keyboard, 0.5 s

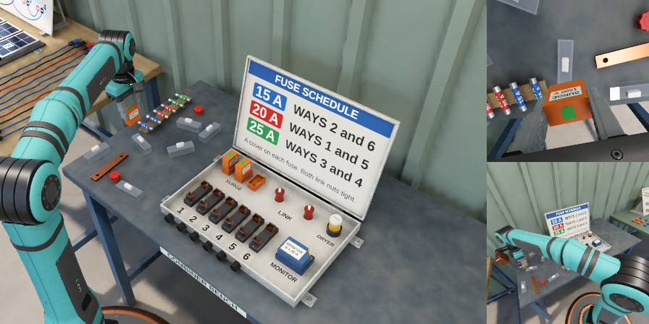R -353 901 1145, -1 100 0, -59 0 -81, 43. Camera 1032, -1 70 71, 100 1 0

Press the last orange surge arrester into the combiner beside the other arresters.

> d107 s53 e1 x10
